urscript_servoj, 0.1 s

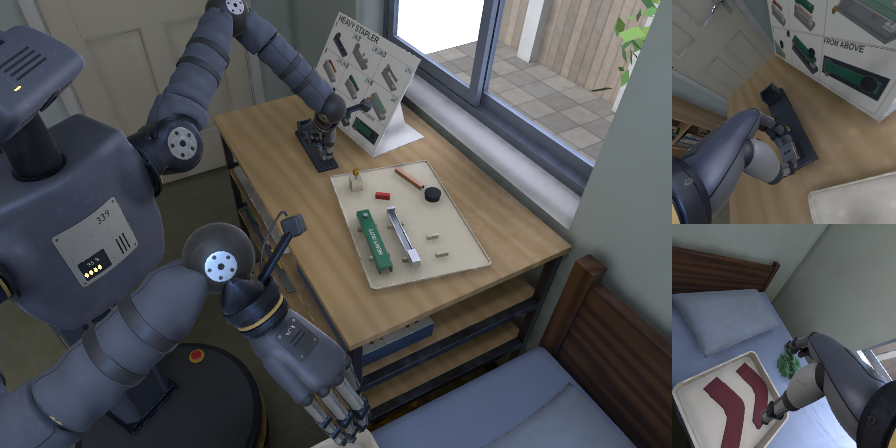R joints 98 18 -68 84 61 -98 59, 610 -37 310, 0 0 -100, 100 0 0, 96, tips 15 -12 123, 21 106 124, 4 106 125, -13 107 122, -28 104 102. L joints 27 123 -76 108 82 -69 142, 122 680 54, 1 -1 -100, 82 -57 1, 25, tips 15 -25 124, 24 -65 125, 6 -65 125, -10 -42 56, -22 -42 51. Torso joints 603. Base. Camera 806 -273 880, -41 60 -69, 84 54 -3
servoj([1.7074, 0.3109, -1.1937, 1.4694, 1.0656, -1.7070, 1.0311]) # right
rq_move(0) # right
set_thumb([0.015, -0.012, 0.123]) # right
set_index([0.021, 0.106, 0.124]) # right
set_middle([0.004, 0.106, 0.125]) # right
set_ring([-0.013, 0.107, 0.122]) # right
set_little([-0.028, 0.104, 0.102]) # right
servoj([0.4694, 2.1454, -1.3178, 1.8785, 1.4320, -1.2023, 2.4857]) # left
rq_move(188) # left
set_thumb([0.015, -0.025, 0.124]) # left
set_index([0.024, -0.065, 0.125]) # left
set_middle([0.006, -0.065, 0.125]) # left
set_ring([-0.010, -0.042, 0.056]) # left
set_little([-0.022, -0.042, 0.051]) # left
set_torso([0.603])
set_base([0.000, 0.000, 0.0000])

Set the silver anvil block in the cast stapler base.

servoj([0.4589, 2.1188, -1.3447, 1.8690, 1.3968, -1.1752, 2.5156]) # left
rq_move(227) # left
set_thumb([0.016, -0.040, 0.120]) # left
set_index([0.023, -0.057, 0.123]) # left
set_middle([0.005, -0.058, 0.122]) # left
set_ring([-0.010, -0.043, 0.056]) # left
set_little([-0.021, -0.042, 0.051]) # left
set_base([0.000, 0.000, -0.0004])
